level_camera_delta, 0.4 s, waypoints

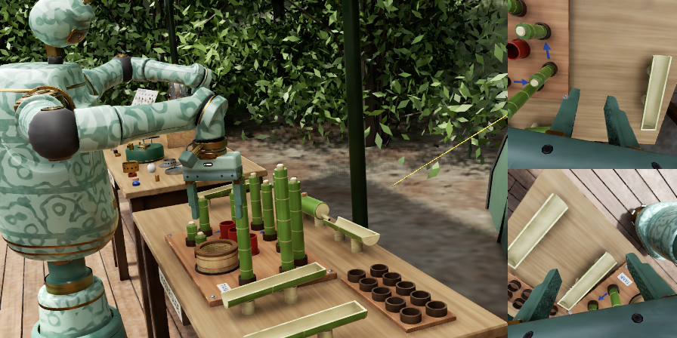R -105 373 1210, 1 100 1, -97 0 23, 82. L -190 374 2013, 1 100 0, -18 0 98, 32. Base. Camera 660, -2 23 97, 100 8 0

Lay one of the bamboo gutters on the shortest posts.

R501500502500500500500 L501502502500500500500 B539538579
